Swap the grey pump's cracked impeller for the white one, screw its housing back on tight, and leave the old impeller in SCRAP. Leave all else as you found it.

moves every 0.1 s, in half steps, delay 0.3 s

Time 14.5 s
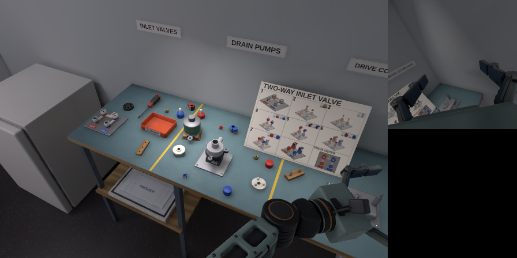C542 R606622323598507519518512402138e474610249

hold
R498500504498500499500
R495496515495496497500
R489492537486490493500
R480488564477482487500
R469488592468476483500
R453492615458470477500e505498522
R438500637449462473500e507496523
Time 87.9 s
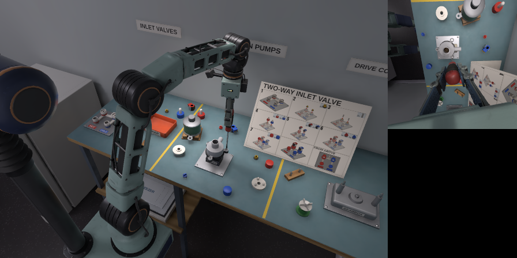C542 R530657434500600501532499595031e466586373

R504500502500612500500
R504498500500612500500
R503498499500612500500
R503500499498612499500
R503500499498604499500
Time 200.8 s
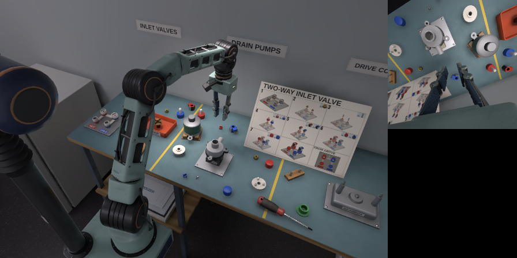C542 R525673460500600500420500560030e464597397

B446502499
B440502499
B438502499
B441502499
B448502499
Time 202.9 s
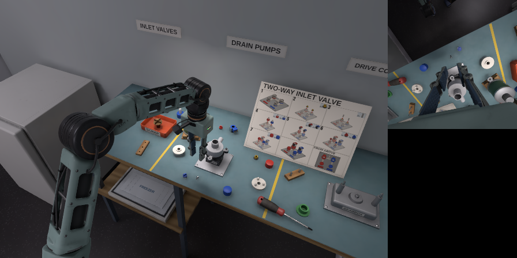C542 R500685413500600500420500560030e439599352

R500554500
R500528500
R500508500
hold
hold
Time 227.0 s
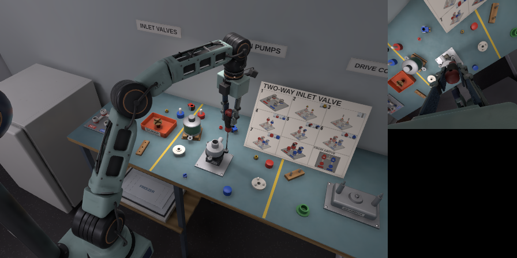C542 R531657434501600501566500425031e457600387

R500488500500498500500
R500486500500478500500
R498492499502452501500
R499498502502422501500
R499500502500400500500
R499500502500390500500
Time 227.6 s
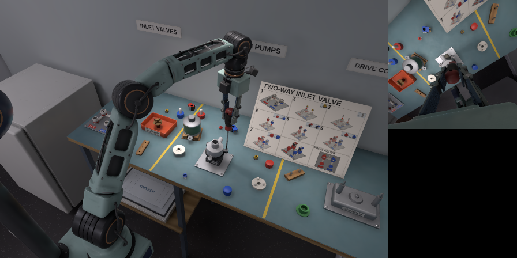C542 R531655434500600501570500429031e458600387

R497500501500390500500
R498498499502390501500
R496498498502388501500
R497500496500388500500
R496500498500388500500
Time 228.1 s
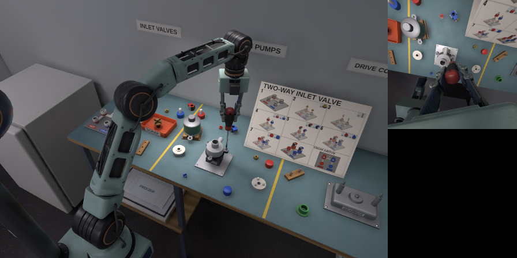C542 R530655435500600500600500510031e460599384

R498500499500388500500
R501500498500388500500
R499500497500386500500
R499498497500388500500
R501498498500388500500
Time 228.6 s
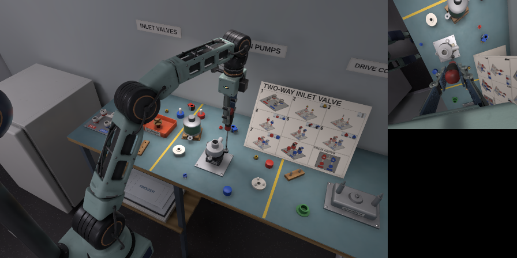C542 R530655434500600499542501591031e462598380

R501500498500386500500
R501502498500388500500
R501500498500390500500
R504498497500386500500
R503498499499388502500
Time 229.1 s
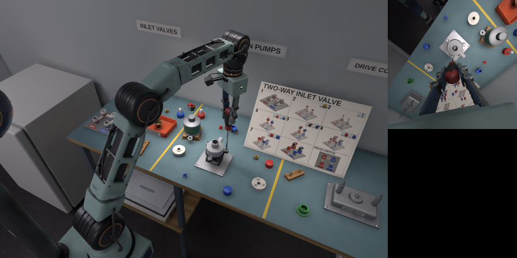C542 R530655434501600499442502581031e464597377

R503500499500388500500
R502500501500390500500
R500498500500390500500
R502500501500388500500
R502500501500386500500
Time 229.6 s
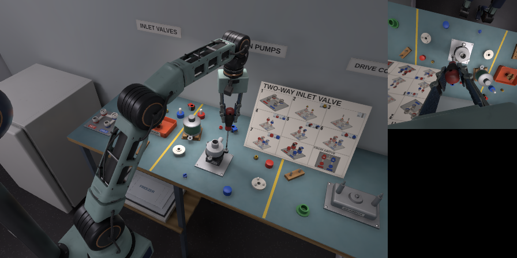C542 R530655433502600499401501490031e467596374

R502500501500388500500
R501500503500390500500
R501500503500386500500
R501500503502388501500
R499500502500392500500
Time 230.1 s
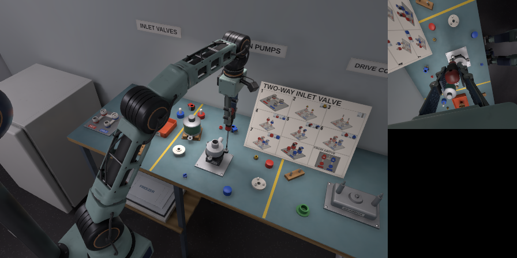C542 R531655434502600500458501409031e469596371

R499500502500410500500
R499500502500434500500
R500500500500466500500
hold
R500498500500498500500
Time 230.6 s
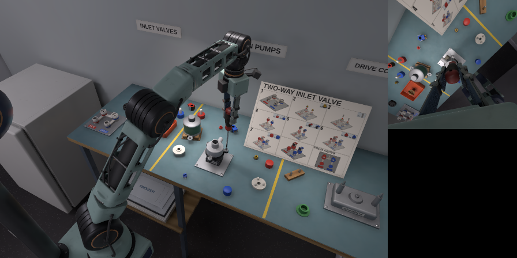C542 R531655434501600501552500415031e473597369

R500498500
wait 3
R500502500
R498504499
R498506499
R498508499
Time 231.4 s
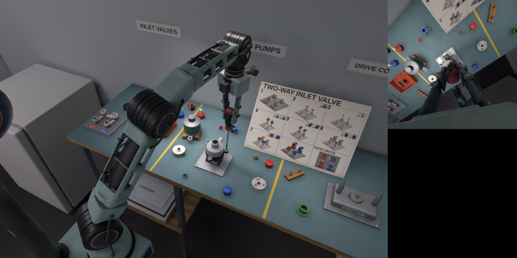C542 R531655434501600501565500424031e473598368

R500512500500504500500
R500508500500522500500
R500504500500548500500
R500504500499578502500
R501504498499600502500
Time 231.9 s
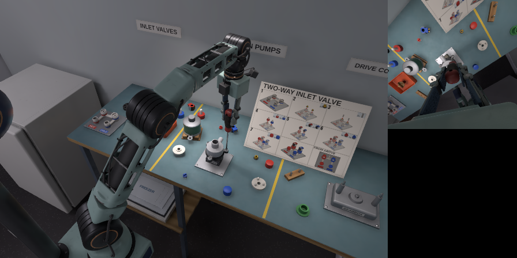C542 R531657434501600501564500423031e473597368

R501504498500610500500
R499504497500614500500
R498504499500614500500
R498504499499614502500
R498504499499612502500
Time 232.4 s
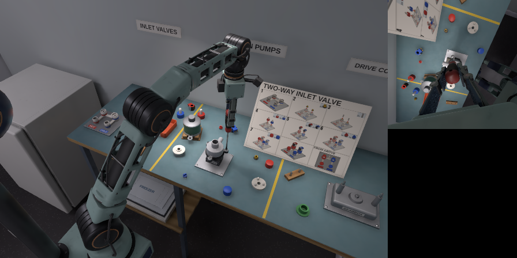C542 R531657434501600501497501400031e470596369

R498504499499616502500
R498504499500614500500
R497504501499614502500
R497504501499614502500
R497504501499616502500
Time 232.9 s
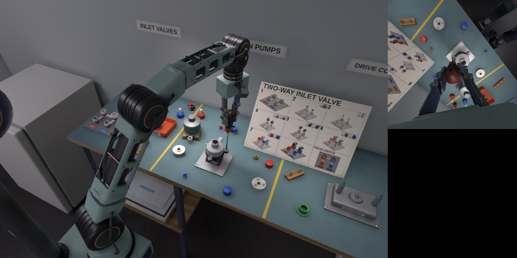C542 R530657433502600500412502453031e467596372

R497506501500614500500
R496506503499614502500
R496506503499612502500
R498506504499614502500
R499506502499614502500
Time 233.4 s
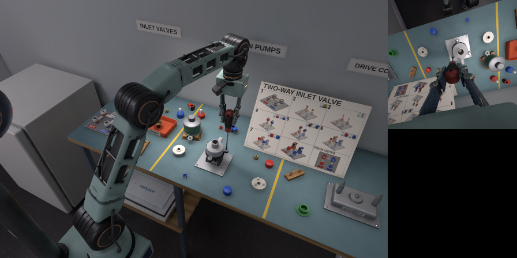C542 R530657433501600500416501554031e464596375

R499504502499614502500
R498504504499614502500
R498506504500614500500
R499506502499614502500
R501506503499614502500
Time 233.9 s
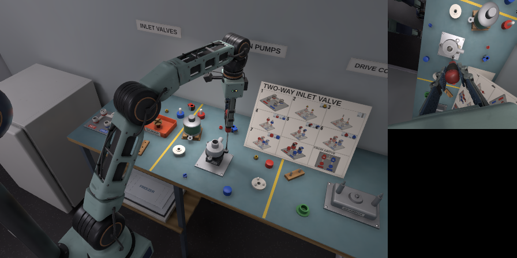C542 R530657434500600499504501600031e462597379

R501506503499612502500
R501506503499612502500
R502506501500612500500
R502506501500614500500
R500506500500614500500
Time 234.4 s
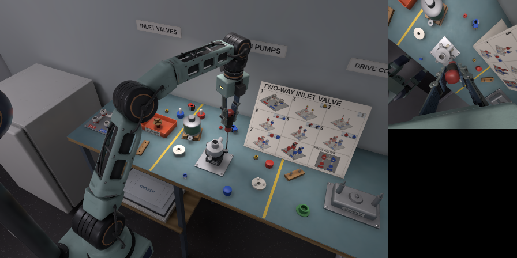C542 R530657434500600500589500546031e460598382

R502506501499610502500
R502504501499590502500
R500504500500564500500
R497504501500534500500
hold
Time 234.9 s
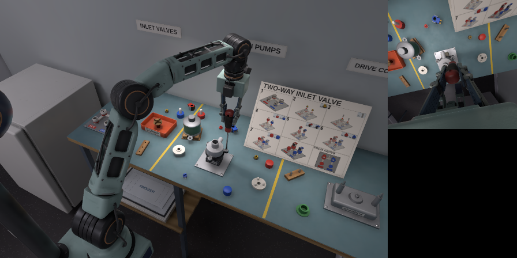C542 R531657434500600501585500447031e458599385

hold
R500504500
hold
R500496500499492502500
R499490502500482500500
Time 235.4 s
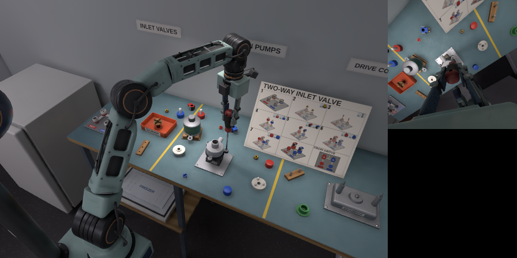C542 R531657434501600501565500424031e457599386

R499490502500466500500
R500494500500448500500
R500498500500422500500
R497500501500402500500
R498498499500392500500
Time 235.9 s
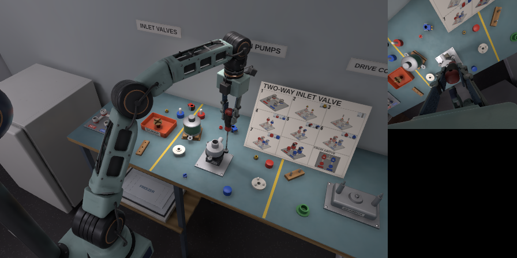C542 R530656434501600501575500433031e458599386

R497500501502392501500
R498500499502392501500
R498500499500390500500
R498500499500390500500
R498498499500390500500
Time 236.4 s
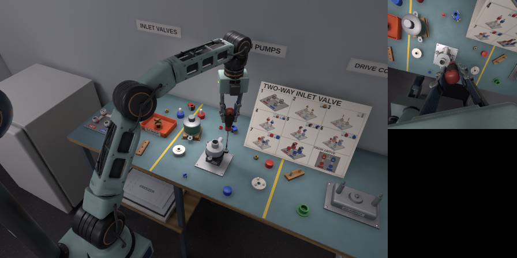C542 R530656435500600501599500516031e460598383

R499498497500388500500
R499500497500388500500
R499500497500390500500
R499500497500388500500
R501500498500390500500
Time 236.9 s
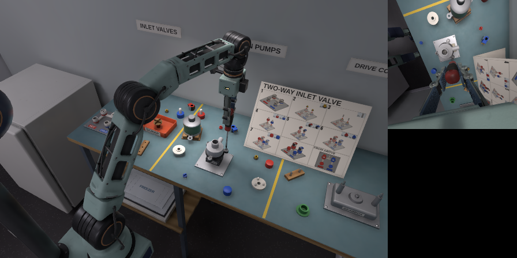C542 R530656434500600500537501593031e462597380

R501500498500388500500
R501498498500390500500
R501498498500390500500
R503500499500390500500
R503500499500388500500
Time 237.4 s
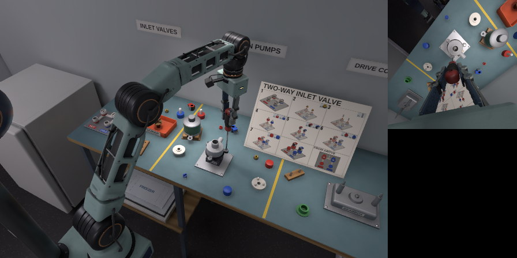C542 R530656434501600499438501579031e464597376

R503500499500390500500
R502498501500388500500
R502498501500390500500
R502500501500390500500
R502500501500390500500
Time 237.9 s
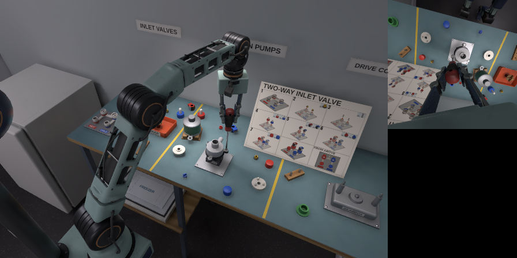C542 R530656433501600499401501488031e467596373

R502500501500390500500
R501500503502388501500
R501500503502388501500
R501500503500390500500
R499500502500392500500
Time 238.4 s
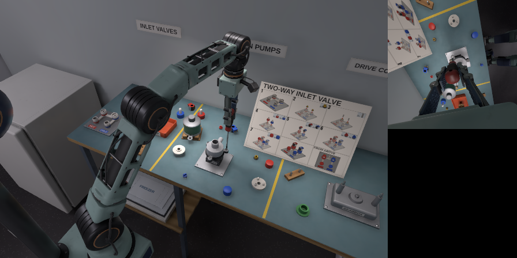C542 R531656434501600500459501409031e470597371

R499500502500412500500
R500500500500438500500
R497502501500466500500
R498504499500488500500
R500508500
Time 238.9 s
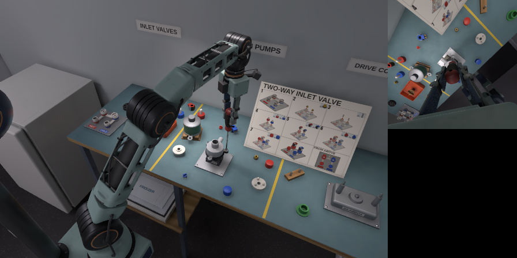C542 R531656434501600501552500415031e473598369

R500510500500504500500
R500508500500524500500
R500504500500548500500
R500504500500578500500
R501504498500602500500
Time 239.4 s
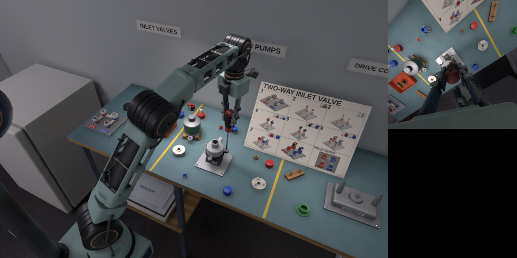C542 R531657434501600501564500423031e473598368

R501504498500612500500
R501504498500612500500
R498504499500614500500
R498504499500614500500
R498504499500614500500
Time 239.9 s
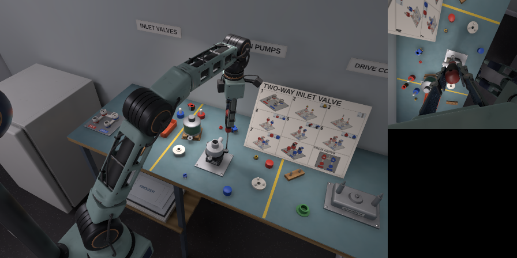C542 R531657434501600501496501400031e471597369

R498504499499614502500
R498504499499612502500
R497504501499616502500
R497504501497614501500
R497504501499616502500
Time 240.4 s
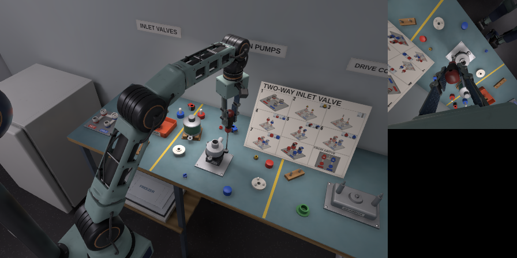C542 R530657433502600500412502453031e467596372

R497504501500614500500
R497504501500614500500
R498504504499614502500
R498504504499612502500
R498504504499614502500
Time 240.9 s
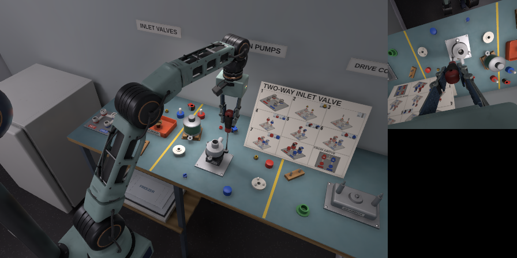C542 R530657433501600500416501554031e464596375

R498504504500614500500
R499504502499614502500
R501504503499616502500
R501504503499614502500
R499504502500612500500
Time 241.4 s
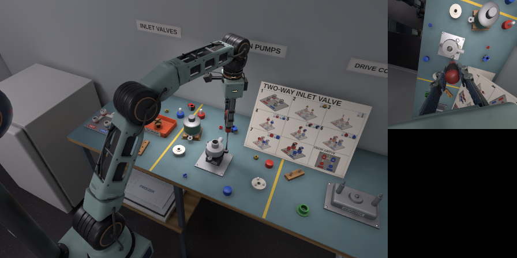C542 R530657434501600499503501600031e462597378

R499504502500612500500
R501504503500614500500
R501504503499614502500
R502504501499614502500
R502504501500612500500
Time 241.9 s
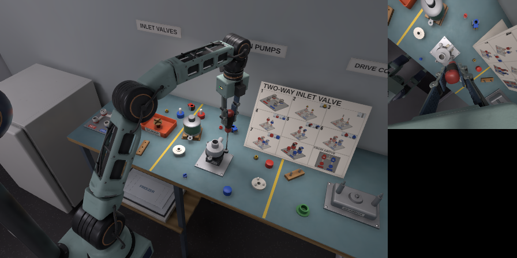C542 R530657434500600500589500547031e460598382

R502504501500610500500
R500504500500590500500
R500504500500566500500
R499504502500536500500
hold
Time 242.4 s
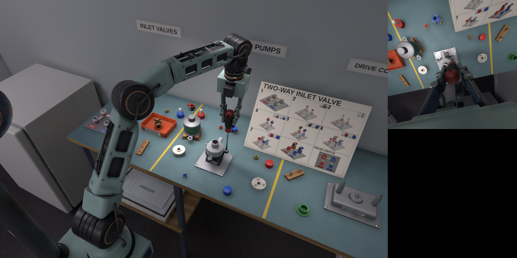C542 R531657434500600501585500448031e458599385

hold
hold
R500496500500492500500
R500490500500482500500
R500488500500466500500
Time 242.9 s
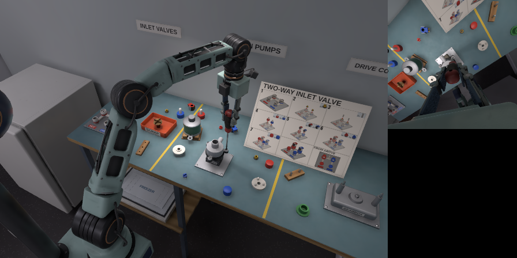C542 R531657434501600501565500424031e457599386

R500494500502450501500
R499500502499424502500
R499500502500400500500
R497500501500392500500
R496498500502390501500
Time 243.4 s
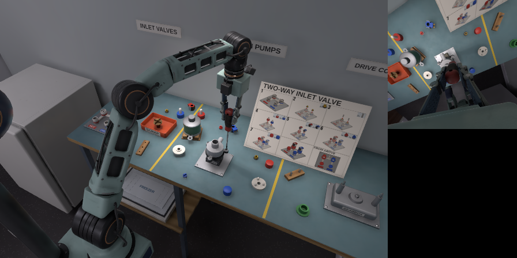C542 R531656434500600501581500442031e458599385

R497498501500390500500
R498500499500388500500
R498500499500390500500
R499500497500392500500
R499500497500390500500
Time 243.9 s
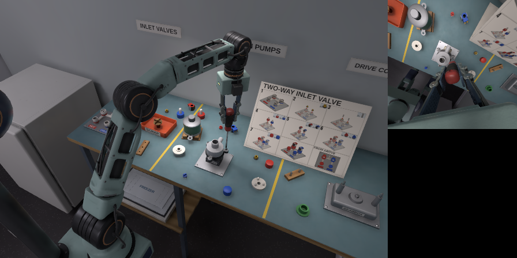C542 R530656435500600500593500536031e461598382

R499500497500390500500
R499500497500388500500
R499498497500388500500
R501498498499388502500
R501500498499388502500
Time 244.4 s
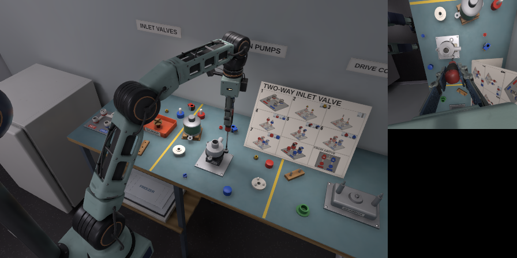C542 R530656434500600499518501598031e462597379

R501500498500390500500
R501500498500390500500
R501498498500388500500
R503500499500388500500
R503498499502390501500
